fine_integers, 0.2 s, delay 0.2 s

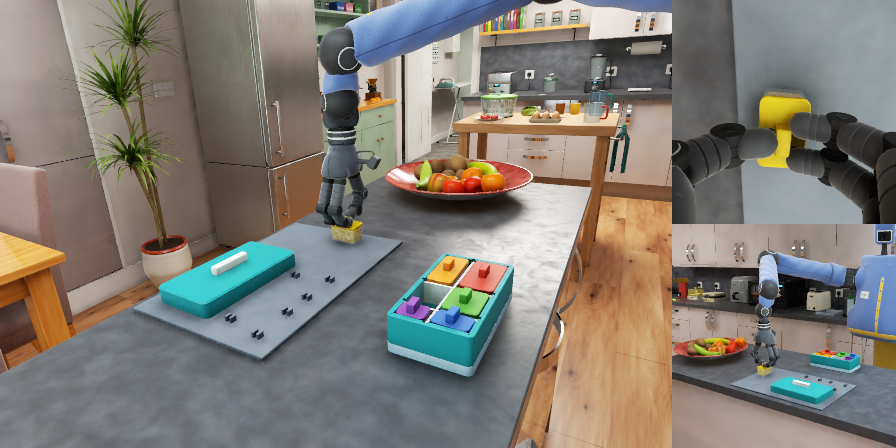R 881 -64 52, 0 0 -100, -21 98 0, 7, tips 0 -16 157, 15 13 159, -15 13 159. Base. Camera 212 581 387, 69 -64 -34, -69 -72 -6
88142,-6408,5171,-3369,31194,-3,691,0,-1628,15713,1517,1337,15922,-1517,1289,15917,0,0,0

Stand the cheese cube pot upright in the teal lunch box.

88128,-6382,7768,-3369,31192,-1,0,0,-252,14980,1517,195,15380,-1517,244,15376,-5,-4,-3
